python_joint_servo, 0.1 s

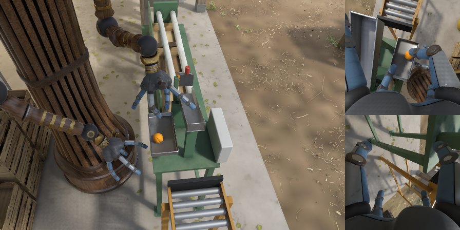R joints 86 22 -139 68 -25 -18 95, 515 -96 -12, 59 28 -75, 80 -34 50, 195, tips 0 -110 179, 109 0 179, 0 109 179, -109 0 179. L joints -3 -2 -14 116 3 -85 123, 606 55 344, 45 -21 -87, 19 -93 32, 56, tips 0 37 179, 146 0 157, 0 -38 179, -146 0 157. Torso joints 651. Camera 1063 -503 1221, -36 50 -78, 79 62 3
right.servo_j([1.510, 0.380, -2.424, 1.193, -0.436, -0.309, 1.666])
right.gripper.move(0.195)
right.move_thumb(0.000, -0.110, 0.179)
right.move_index(0.109, 0.000, 0.179)
right.move_middle(0.000, 0.109, 0.179)
right.move_ring(-0.109, 0.000, 0.179)
left.servo_j([-0.049, -0.043, -0.251, 2.033, 0.058, -1.476, 2.149])
left.gripper.move(0.056)
left.move_thumb(0.000, 0.037, 0.179)
left.move_index(0.146, 0.000, 0.157)
left.move_middle(0.000, -0.038, 0.179)
left.move_ring(-0.146, 0.000, 0.157)
torso.move(0.651)

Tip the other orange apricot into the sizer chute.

left.servo_j([-0.072, -0.064, -0.269, 1.992, 0.084, -1.476, 2.067])
left.move_thumb(0.000, 0.038, 0.179)
left.move_index(0.145, 0.000, 0.158)
left.move_middle(0.000, -0.037, 0.178)
left.move_ring(-0.145, 0.000, 0.158)
